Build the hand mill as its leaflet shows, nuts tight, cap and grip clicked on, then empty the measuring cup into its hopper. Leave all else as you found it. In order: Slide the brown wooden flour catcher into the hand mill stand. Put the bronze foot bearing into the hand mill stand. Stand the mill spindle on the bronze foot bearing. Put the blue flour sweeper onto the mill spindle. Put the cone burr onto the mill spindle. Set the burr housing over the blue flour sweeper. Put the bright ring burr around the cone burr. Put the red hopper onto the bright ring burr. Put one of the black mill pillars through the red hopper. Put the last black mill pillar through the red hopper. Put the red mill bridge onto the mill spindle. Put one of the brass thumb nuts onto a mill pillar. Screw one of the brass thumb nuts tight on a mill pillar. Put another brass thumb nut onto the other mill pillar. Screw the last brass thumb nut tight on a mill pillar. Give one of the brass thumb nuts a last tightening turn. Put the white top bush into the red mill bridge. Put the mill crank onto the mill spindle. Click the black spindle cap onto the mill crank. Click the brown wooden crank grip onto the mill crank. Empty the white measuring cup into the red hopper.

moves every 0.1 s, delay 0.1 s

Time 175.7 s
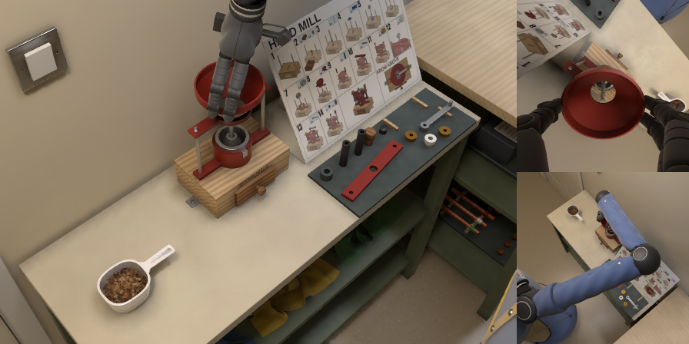C551 R487704470482598505481502402127t500424677i515573679m485573678e595580506

R500499500
R500499498
R500499497
R500499496
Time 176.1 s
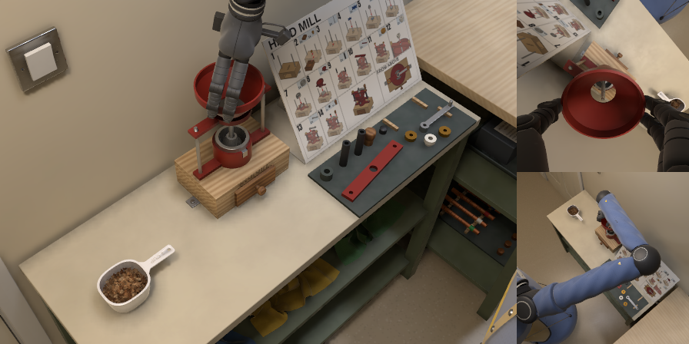C551 R487704470482598504481501402127t500424677i515573679m485573678e596580507

hold
R501498498
R503498500
hold
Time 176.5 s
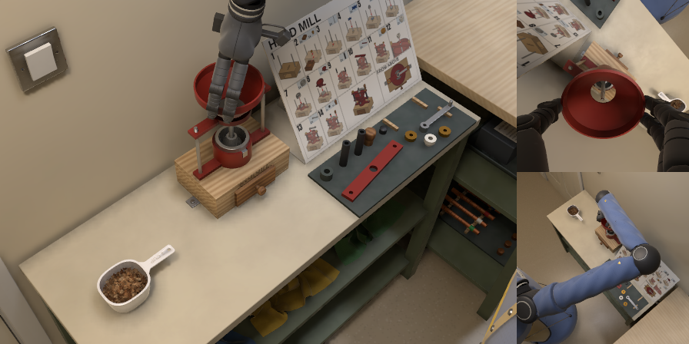C551 R487704470482598505481502402127t500424677i515573679m485573678e595580506

hold
R500499499
R499499499
R498498498
R499499498
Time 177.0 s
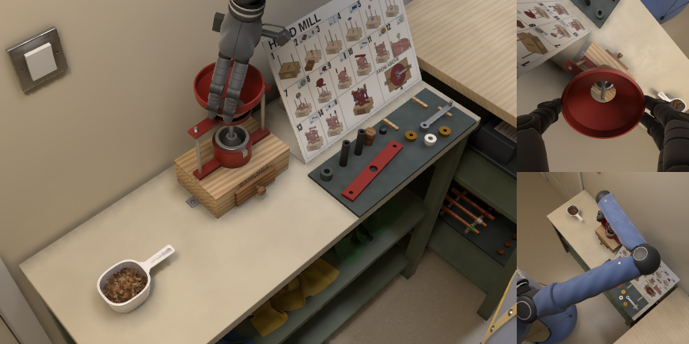C551 R487704470482598505481501402127t500424677i515573679m485573678e595580506

R501499498
R504498498
R504498498
hold
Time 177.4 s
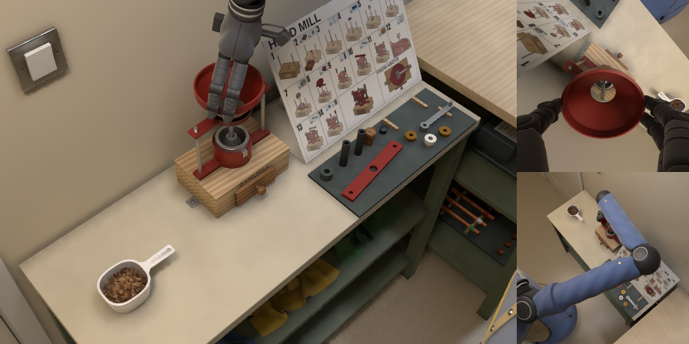C551 R487704470482598505481502402127t500424677i515573679m485573678e595580506

R501499499
R499499500
R498499501
hold
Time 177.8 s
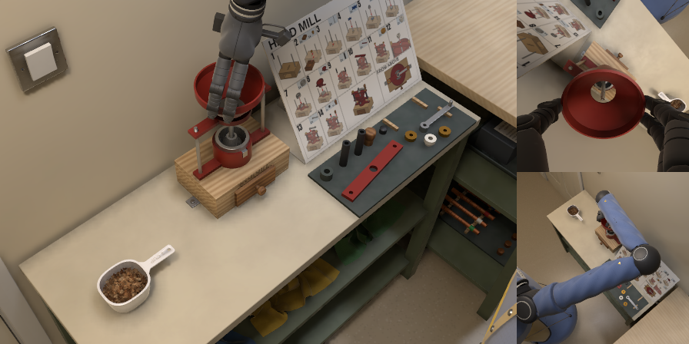C551 R487704470482598505481502402127t500424677i515573679m485574678e595580506

hold
hold
R501509499e497505501
R501520499e494510502
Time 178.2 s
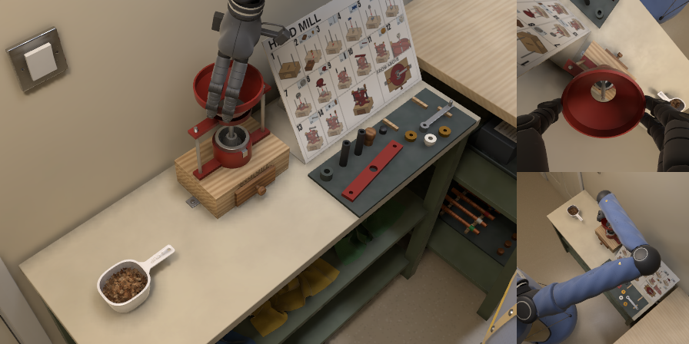C551 R487704471482598504481501402127t500424677i515573679m485574678e596581507

R501529498t500528502m500480502e491517504
R501533498e491520505
R501528498
R501519498
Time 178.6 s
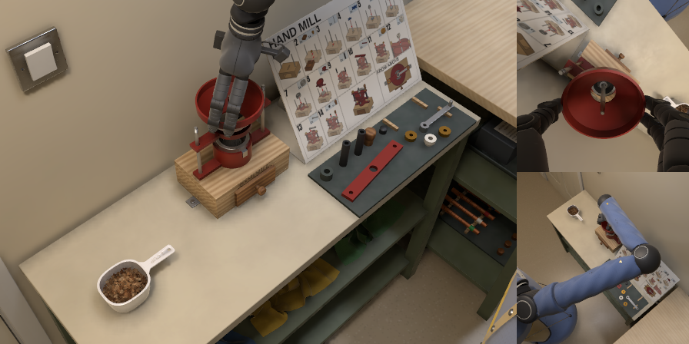C551 R487716470483598504481501402127t500424677i515573679m485574678e592586508

R501508498
hold
hold
R501498499
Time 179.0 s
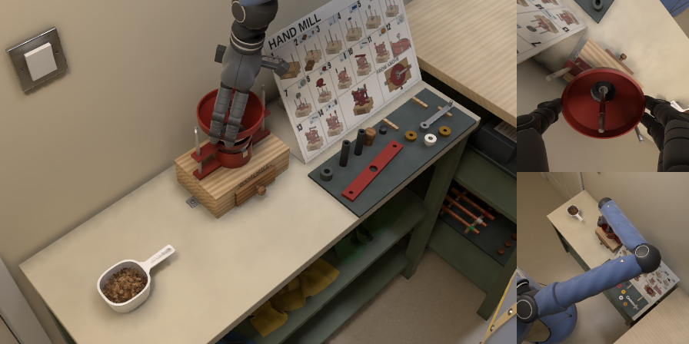C551 R487722470482598504481501402127t500424677i515573679m485574678e591590509

R500500499
R500502499
R500502499
R500501498
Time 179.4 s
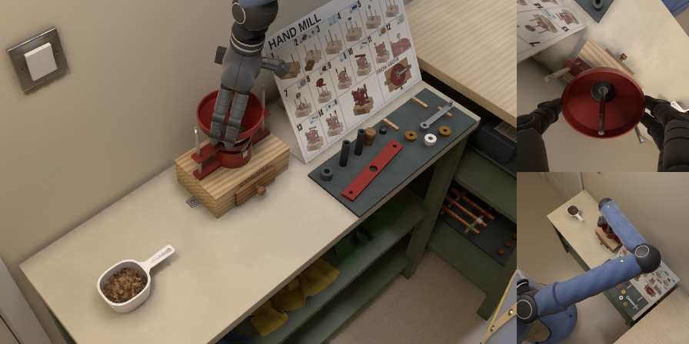C551 R487723470482598504481501402127t500424677i515573679m485574678e590590509

R501500498
hold
R500499499
R500500499
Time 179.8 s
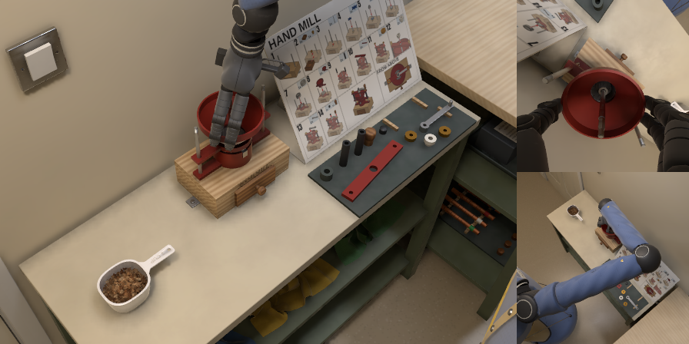C551 R487724470482598504481501402127t500424677i515573679m485574678e590591509

hold
R501500498
R500500498
R500500499
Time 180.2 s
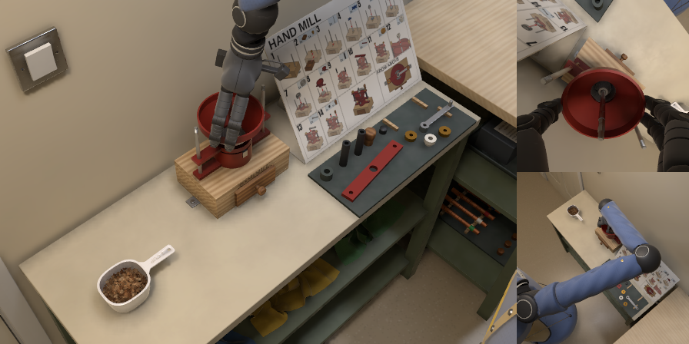C551 R487725470482598504481501402127t500424677i515573679m485574678e590591509

hold
R501499499
hold
hold
R500498499
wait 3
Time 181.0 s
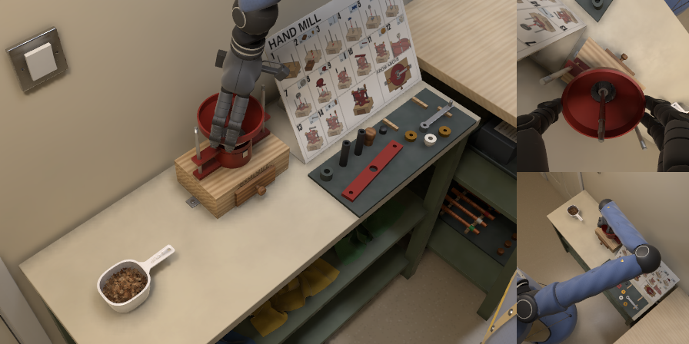C551 R487725470482598504481501402127t500424677i515573679m485574678e590592509

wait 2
R500499498t500516502i500488501m500489501
R500500498t500501500i500499500m500499500
Rt500499500i500501500m500501500
R500498499t500498500i500502500m500502500
R500497499t500497500i500503500m500503500
R500495498t500494500i500507500m500506500
R501493498
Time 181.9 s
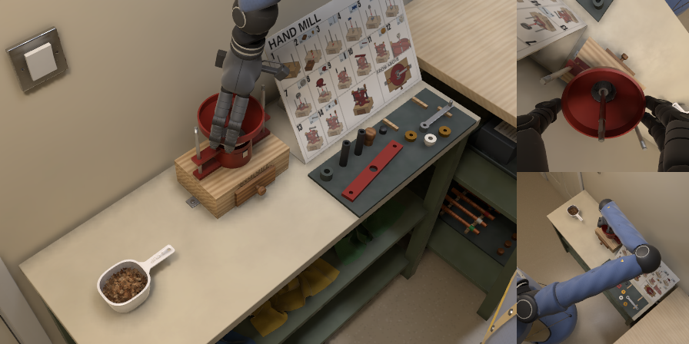C551 R487725470482598504481501402133t500421677i515576678m485577678e590592509

R501490498t500497500
R500488499m500501500
R500486499
R500487499
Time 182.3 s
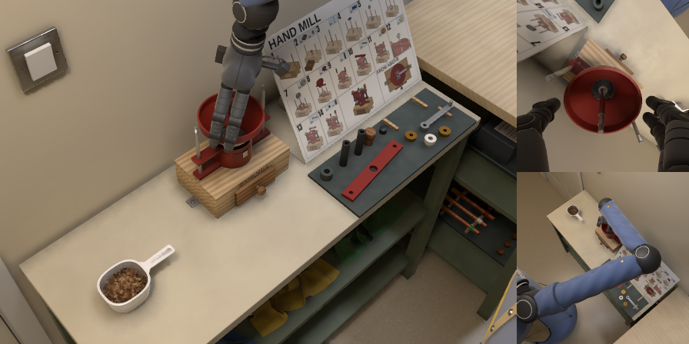C551 R487722470482598504482501402144t500416677i515583678m485582678e591590509

R500489498
R500493498
hold
hold
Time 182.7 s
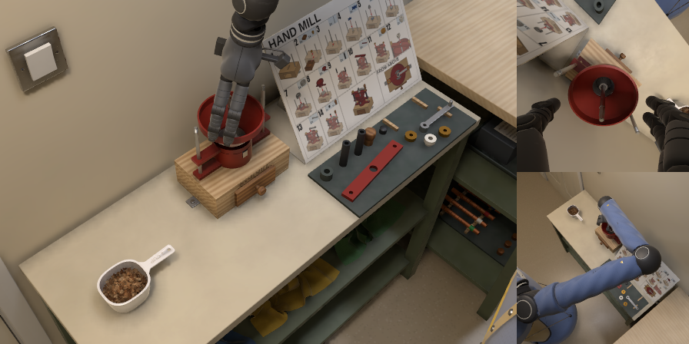C551 R487718470482598504482501402144t500416677i515583678m485582678e592588509

hold
hold
R502488498t500509500i500492500m500491500
R505479498t500513500i500488500m500488500e509489499
R513477498i500488500m500488500
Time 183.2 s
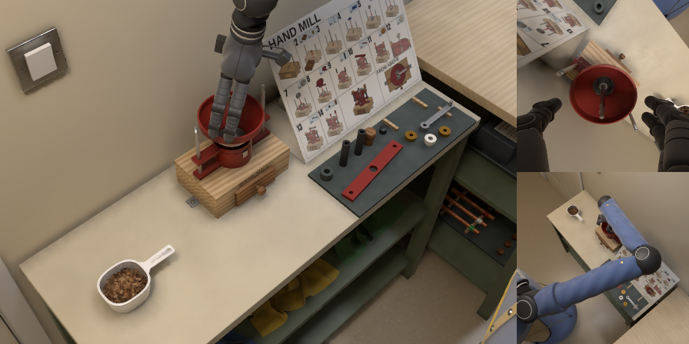C551 R487715470482598504482501402134t500421677i515578678m485577678e593588509

R521482497500500499500t500506500i500489500m500488500
R526488497499500497500t500504500i500488500m500488500
R526492498499501497500t500504500i500488500m500488500
R526498500499501497500t500507500i500488500m500488500
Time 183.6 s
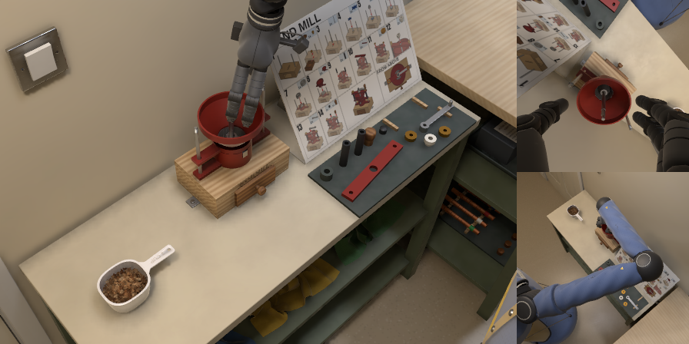C551 R496708469484599504482501402110t500430677i515563678m485562678e601583509

R527503501499500497500t500508500i500488500m500488500e516502505
R525509501499500496500t500509500i500488499m500488497
R523513502t500509499i500488493m500488491
R521517503499500497500t500509500i500488488m500487485e512522511
